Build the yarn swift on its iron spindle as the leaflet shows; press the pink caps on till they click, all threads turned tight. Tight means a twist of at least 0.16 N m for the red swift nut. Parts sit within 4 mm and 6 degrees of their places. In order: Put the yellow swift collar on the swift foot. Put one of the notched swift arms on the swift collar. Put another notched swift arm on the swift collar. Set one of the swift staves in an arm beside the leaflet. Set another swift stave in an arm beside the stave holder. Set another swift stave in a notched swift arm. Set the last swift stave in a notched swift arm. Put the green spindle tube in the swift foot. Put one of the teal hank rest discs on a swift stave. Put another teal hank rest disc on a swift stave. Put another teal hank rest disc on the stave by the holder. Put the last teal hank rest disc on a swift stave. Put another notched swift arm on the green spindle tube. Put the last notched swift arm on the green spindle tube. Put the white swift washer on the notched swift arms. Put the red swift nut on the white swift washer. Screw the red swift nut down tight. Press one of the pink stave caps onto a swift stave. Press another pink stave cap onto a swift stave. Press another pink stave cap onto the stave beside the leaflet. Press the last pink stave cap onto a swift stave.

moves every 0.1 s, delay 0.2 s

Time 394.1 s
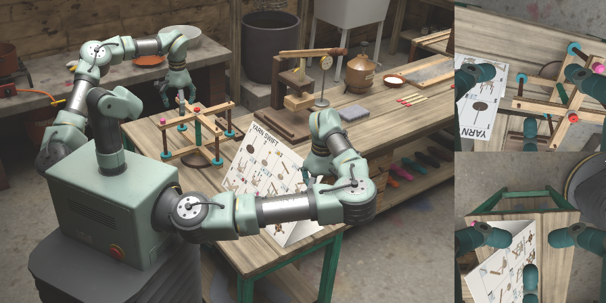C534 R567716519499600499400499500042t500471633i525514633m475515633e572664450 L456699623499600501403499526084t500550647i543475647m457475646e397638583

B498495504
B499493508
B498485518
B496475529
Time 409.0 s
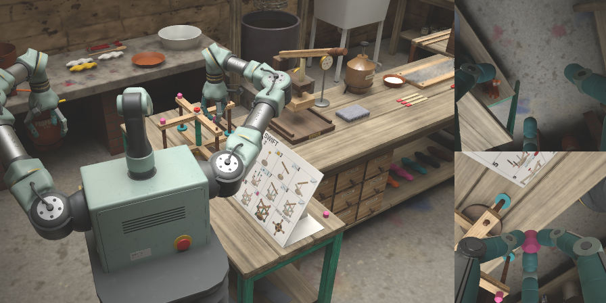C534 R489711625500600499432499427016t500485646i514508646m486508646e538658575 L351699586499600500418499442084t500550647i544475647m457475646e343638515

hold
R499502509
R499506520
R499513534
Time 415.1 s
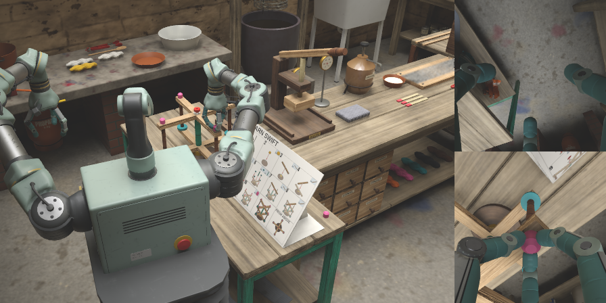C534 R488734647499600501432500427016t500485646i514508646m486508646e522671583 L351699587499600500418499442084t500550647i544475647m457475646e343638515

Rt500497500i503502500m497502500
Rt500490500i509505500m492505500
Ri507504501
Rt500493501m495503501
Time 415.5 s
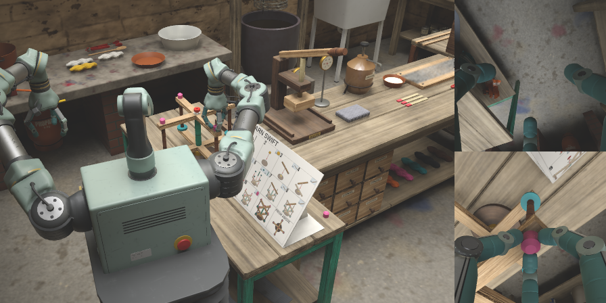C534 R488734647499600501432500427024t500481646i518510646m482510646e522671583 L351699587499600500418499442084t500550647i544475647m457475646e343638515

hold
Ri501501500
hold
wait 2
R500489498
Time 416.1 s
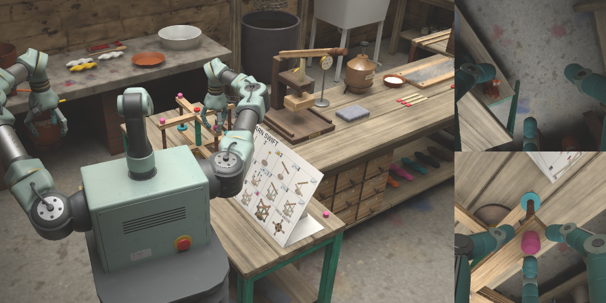C534 R488734647499600501432500427040t500472647i524514646m476514647e522671583 L351699587499600500418499442084t500550647i544475647m457475646e343638515

R500480497
R502472494
R505470490500498500500
R511468485499497499500
R514469481499497499500
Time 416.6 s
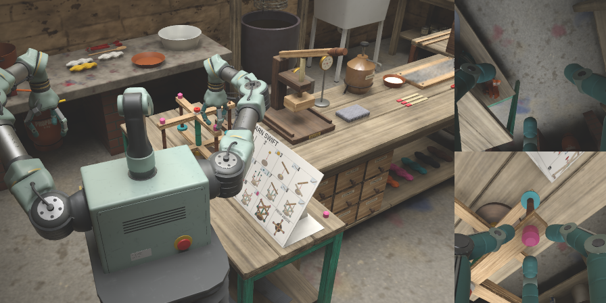C534 R489727646499600501432500427040t500472647i524514646m476514647e523667582 L351699587499600500418499442084t500550647i544475647m457475646e343638515

R514474480499498499500
R512481483
R507488489
hold
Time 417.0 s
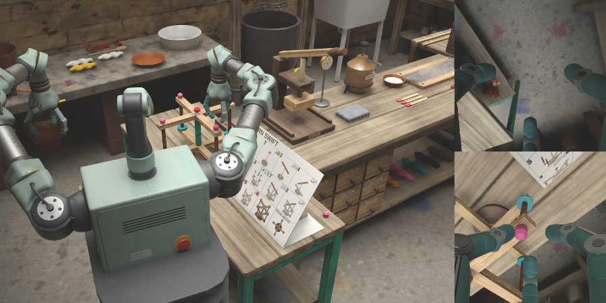C534 R493718641500600500434500424040t500472647i524514646m476514647e530661579 L351699586499600500418499442084t500550647i544475647m457475646e343638515

hold
hold
hold
B499499500
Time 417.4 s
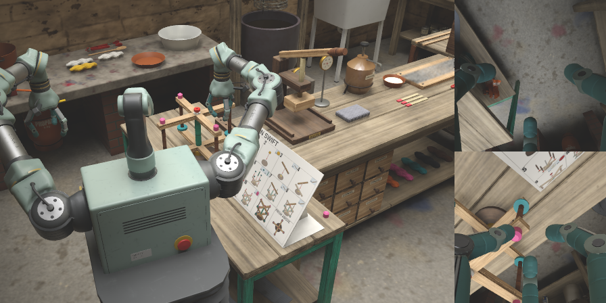C534 R495716639500600500435500424040t500472647i524514646m476514647e531660578 L351699587499600500418499442084t500550647i544475647m457475646e343638516

B494495499
B483488497
R503498496 B471480495
B462473494
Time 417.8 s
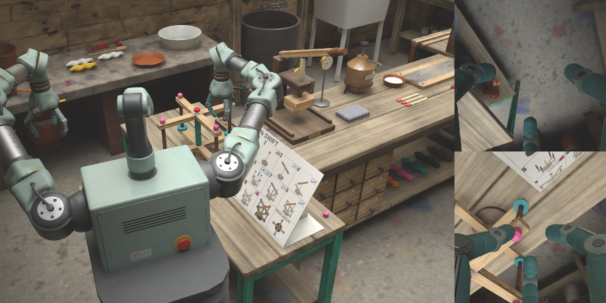C534 R496716639500600499434500424040t500472647i524514646m476514647e535660576 L352700586500600500418500443084t500550647i544475647m457475646e346637514

B455468492
B451466491
B452466492
B456469493
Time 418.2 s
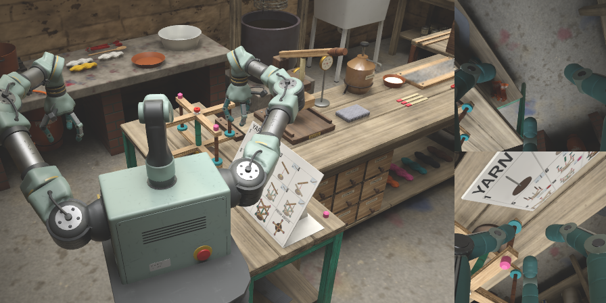C534 R518715625500600500433500426040t500472647i524514646m476514647e558660561 L373699575499600500417500444084t500550647i544475647m457475646e366637503

B463474494
B472481495
B484489497
B494494496
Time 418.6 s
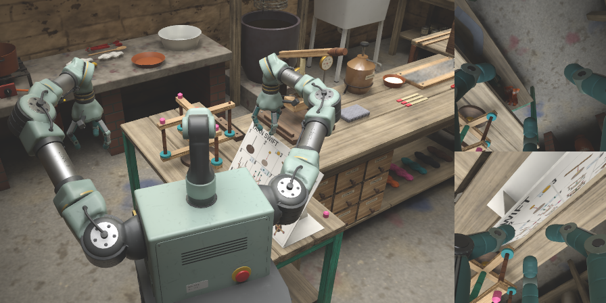C534 R540716611499600500431499427040t500472647i524514646m476514647e574660549 L395699565499600500416499446084t500550647i544475647m457475646e384638494

B496487487
B491474474
B487464464
B485462462
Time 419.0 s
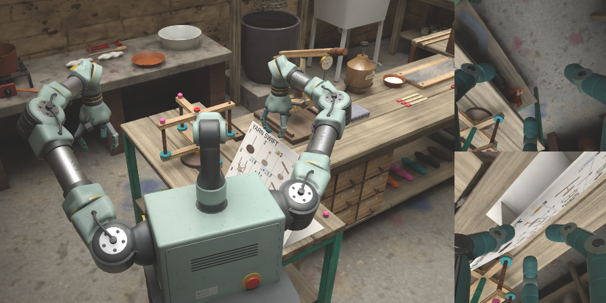C534 R547716609501600499429500429040t500472647i524514646m476514647e586661544 L400701567501600500414500448084t500550647i544475647m457475646e393638498

B488469468
B493483482
hold
hold
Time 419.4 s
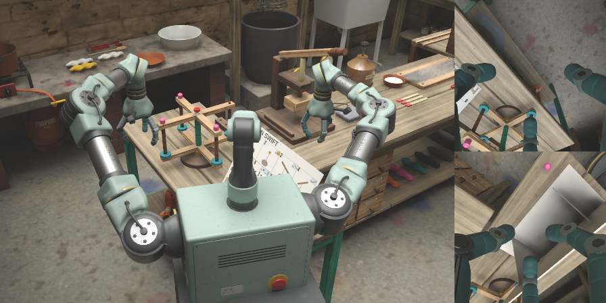C534 R587717600498600500422498437040t500472647i524514646m476514647e610660533 L437698573498600500409498458084t500550647i544475647m457475646e413637505

hold
R504500499500500500500
hold
hold
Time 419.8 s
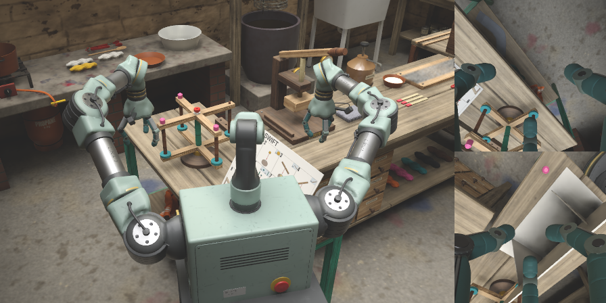C534 R579715601501600499423501436040t500472647i524514646m476514647e608660535 L428701574501600500410500457084t500550647i544475647m457475646e411638505

hold
R496498499
hold
hold
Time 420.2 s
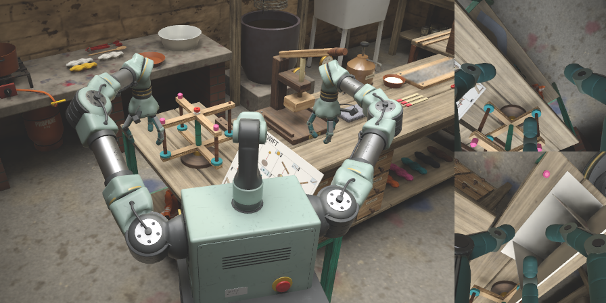C534 R585716600499600500422499437040t500472647i524514646m476514647e609660534 L434699573499600500409499458084t500550647i544475647m457475646e413638505

hold
hold
R505508494 L502498497
R507519490
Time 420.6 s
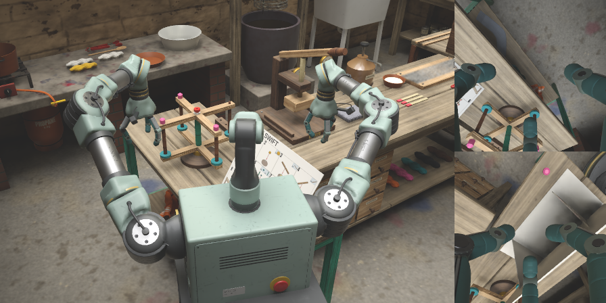C534 R582716601500600500423500437040t500472647i524514646m476514647e609660534 L432700574500600500409500458084t500550647i544475647m457475646e412638505

R510533485
R512544482
R513554479
R514562477
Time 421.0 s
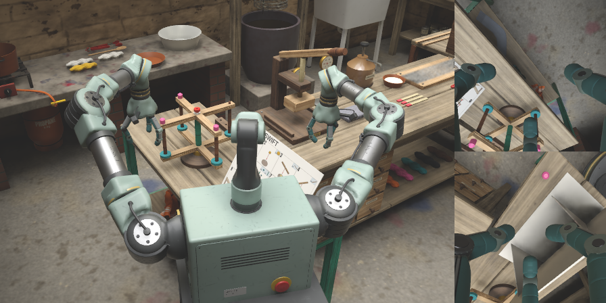C534 R585724597500600500423500437040t500472647i524514646m476514647e615666531 L432700574499600500409499458084t500550647i544475647m457475646e412638505

R513567477
R512569477
R509569478
R506567480
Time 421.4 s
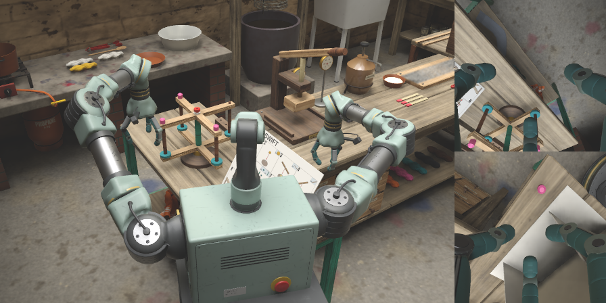C534 R590746590500600500423500437040t500472647i524514646m476514647e622678527 L432700574499600500409499458084t500550647i544475647m457475646e412638505

R503561483
R501553486
R499541491
R499530494
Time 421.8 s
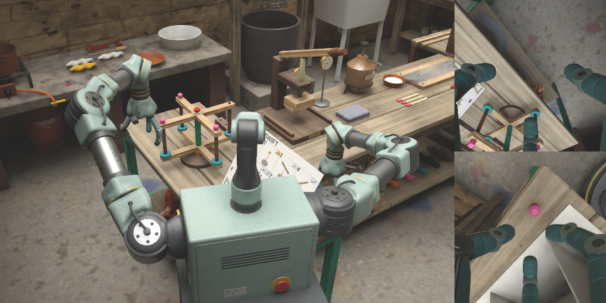C534 R593770584500600499423500437040t500472647i524514646m476514647e624689524 L432700574499600500409499458084t500550647i544475647m457475646e412638505

R499516497
hold
R499500499
hold
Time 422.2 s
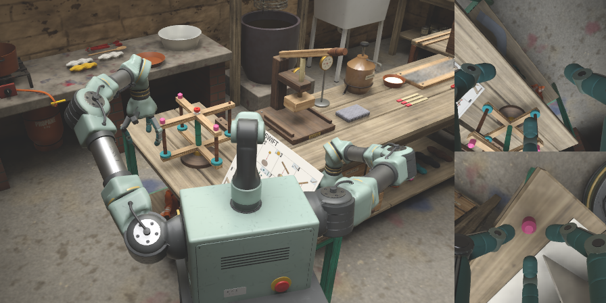C534 R593780582500600500423500437040t500472647i524514646m476514647e623693524 L432700574499600500409499458084t500550647i544475647m457475646e412638505

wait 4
R499498499
hold
hold
R499503500
R499508501
R499513500
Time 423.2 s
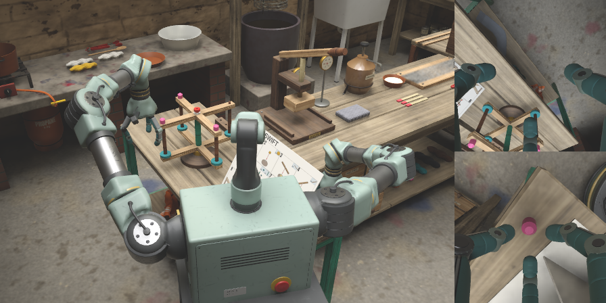C534 R592781582500600500423500437040t500472647i524514646m476514647e623694525 L432700574499600500409499458084t500550647i544475647m457475646e412638505

R499515500
R499516499
R499515499
R499512499
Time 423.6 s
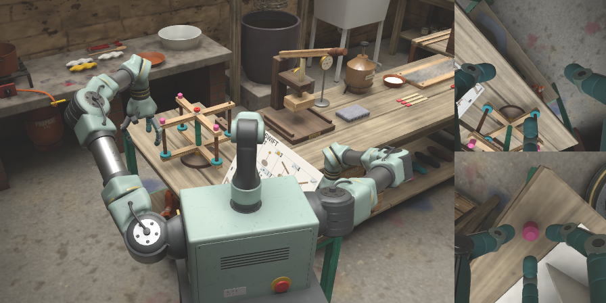C534 R592787583500600499423499437040t500472647i524514646m476514647e621697526 L432700574499600500409499458084t500550647i544475647m457475646e412638505

R499509499
hold
hold
hold
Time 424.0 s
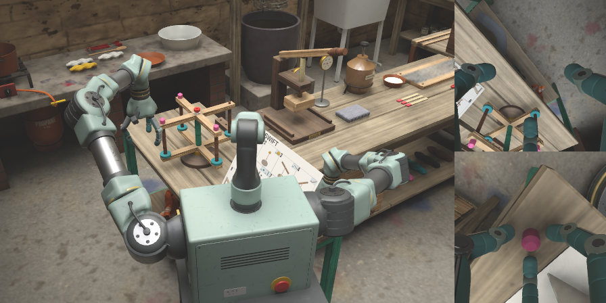C534 R592791583500600500423499437040t500472647i524514646m476514647e620699526 L432700574499600500409499458084t500550647i544475647m457475646e412638505

hold
Rt500506500i496498500m505497500
hold
Rt500506500i496498500m505497500
Rt500506500i496497500m505497500
Rt500505500i496497500m505497500
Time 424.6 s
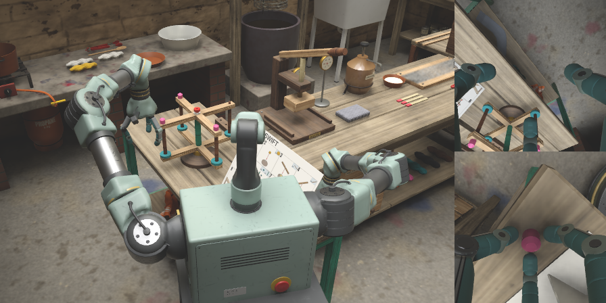C534 R592791583500600500423500437030t500478647i521512646m481511647e620699526 L432700574499600500409499458084t500550647i544475647m457475646e412638505

Rt500506500i496497500m505497500
Rt500506500i496498500m505497500
Rt500503500i495498500m505497500
Rt500503498i496498498m505497497
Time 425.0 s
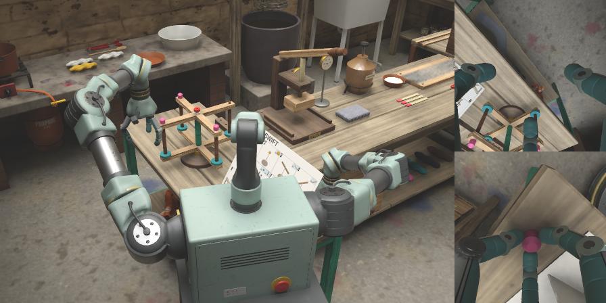C534 R592791583500600500423500437019t500484647i517510647m485508647e620699526 L432700574499600500409499458084t500550647i544475647m457475646e412638505

Rt500507496i491495495m510494494
Rt500511494i486492492m514492491
hold
hold
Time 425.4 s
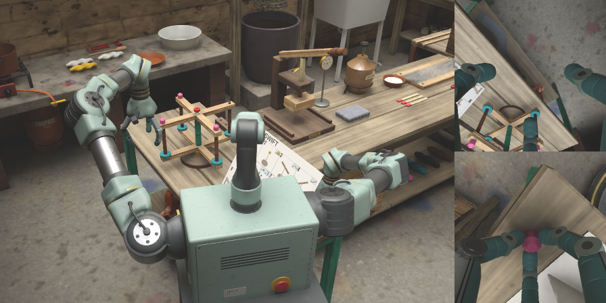C534 R592791583500600500423500437016t500485647i516509646m486507647e620699526 L432700574499600500409499458084t500550647i544475647m457475646e412638505

hold
R500488498
R500476498
R499460499501499500500
R498449498e508472499
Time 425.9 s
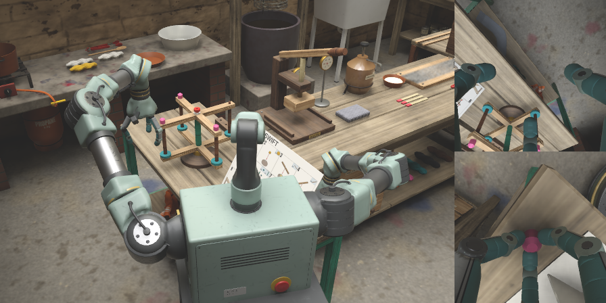C534 R592789583500600500423500437016t500485646i516509646m487507646e621698526 L432700574499600500409499458084t500550647i544475647m457475646e412638505

R498438498500498500500
R498431497
R498426496
R497425496500498499500
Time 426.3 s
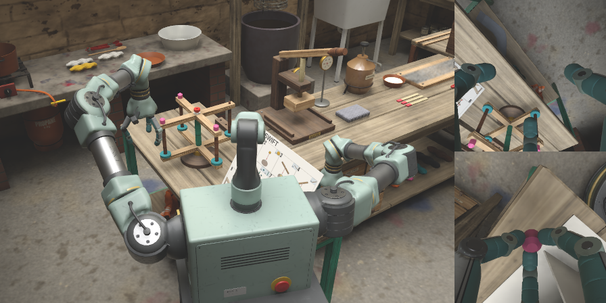C534 R592771583500600501424500435016t500485646i516509646m487507646e625687524 L432700574499600500409499458084t500550647i544475647m457475646e412638505

R496425495
R495425494
R494426493499499500500
R494428494
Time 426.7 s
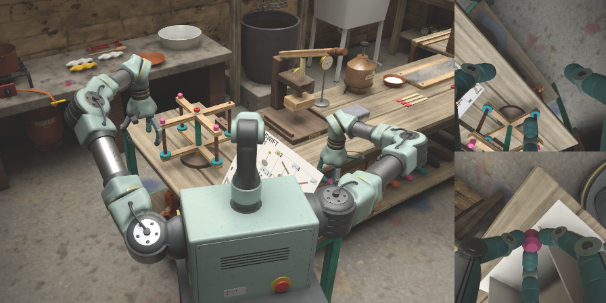C534 R591746582500600501425501434016t500485646i516509646m487507646e628675521 L432700574499600500409499458084t500550647i544475647m457475646e412638505

R495435495
R496443496
R497456496
R497467497
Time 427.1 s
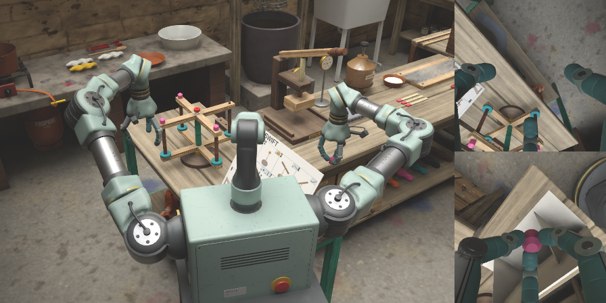C534 R590721580500600500425500433016t500485646i516509646m487507646e627665520 L432700574499600500409499458084t500550647i544475647m457475646e412638505

R498481497
hold
Ri487491492m514494492
R499498499500499500500
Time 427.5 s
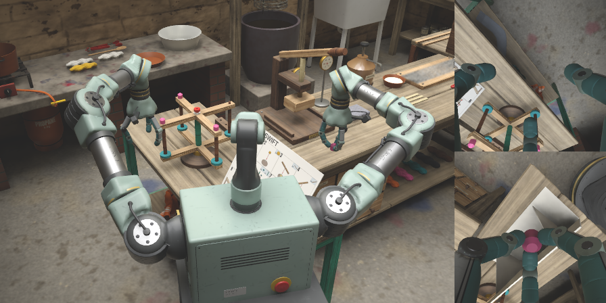C534 R589711579500600500425500433016t500485646i516509646m487507646e627661520 L432700574499600500409499458084t500550647i544475647m457475646e412638505

hold
hold
hold
B503505501
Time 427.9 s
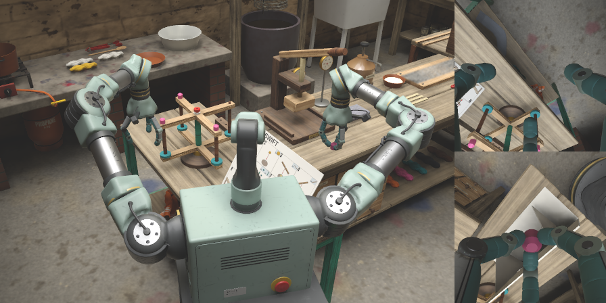C534 R589711580500600500426500433016t500485646i516508646m487508646e626661520 L432700574499600500409499458084t500550647i544475647m457475646e412638505

B507513502
Ri486493493m513493493 B513523502
B518532503
B522541505
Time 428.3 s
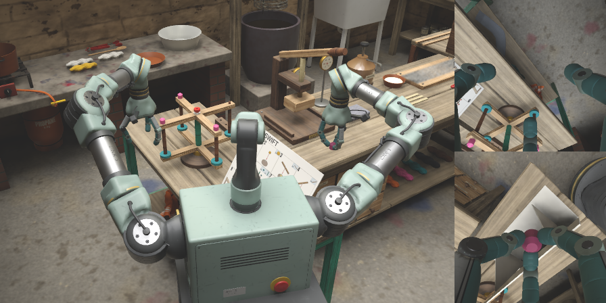C534 R586711581500600500426500433016t500485646i516508646m487508646e620661523 L429699574499600500410499457084t500550647i544475647m457475646e406638507

B526547506
B529552506
B531556506
B532558506
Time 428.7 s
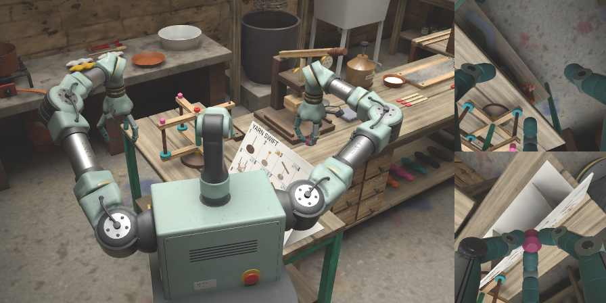C534 R562711589500600500427500431016t500485646i516509646m487508646e597660531 L405700580499600500410500456084t500550647i544475647m457475646e383638512

B532558506
B531557507
B530555507
B528551506
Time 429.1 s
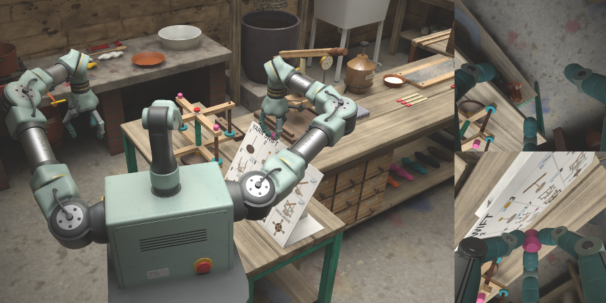C534 R532711598500600500428500430016t500485646i516509646m487508646e568661541 L376700586499600500411499454084t500550647i544475647m457475646e355638517

L501498498 B525546505
B521538504
B517530503
B512521502
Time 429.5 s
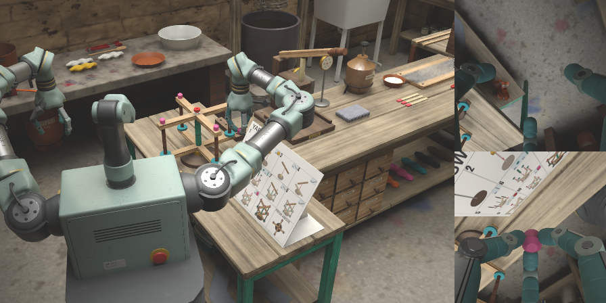C534 R505711605501600500430500429016t500485646i516509646m487508646e545661548 L349700591500600500412500453084t500550647i544475647m457475646e331638522

B506512501
B503503502
B507496505
Rm512492493 B515492511
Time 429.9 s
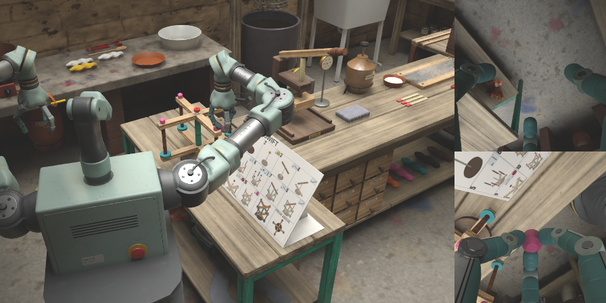C534 R496711608501600500430500429016t500485646i516509646m487508646e538661550 L339700593500600500412500452084t500550647i544475647m457475646e324638523

R500501503 B524489518
B532486524
B539484528
B544482532
